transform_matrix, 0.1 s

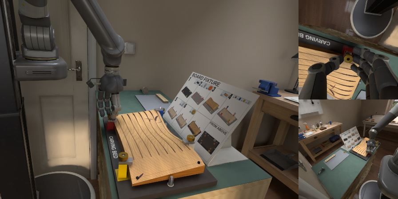R 306 -298 90, 0 0 -100, -7 100 0, 25, tips 0 -25 175, 30 22 177, 0 23 178, -30 19 177. Base. Camera 71 -995 407, 49 81 -32, 87 -49 9
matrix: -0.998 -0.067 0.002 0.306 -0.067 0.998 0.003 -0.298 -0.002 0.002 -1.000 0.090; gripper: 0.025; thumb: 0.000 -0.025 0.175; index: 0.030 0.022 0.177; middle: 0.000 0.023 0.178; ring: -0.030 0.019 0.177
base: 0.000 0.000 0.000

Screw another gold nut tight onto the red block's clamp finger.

matrix: -0.998 -0.068 0.003 0.306 -0.068 0.998 0.001 -0.298 -0.003 0.001 -1.000 0.088; gripper: 0.010; thumb: 0.000 -0.022 0.175; middle: 0.000 0.019 0.177
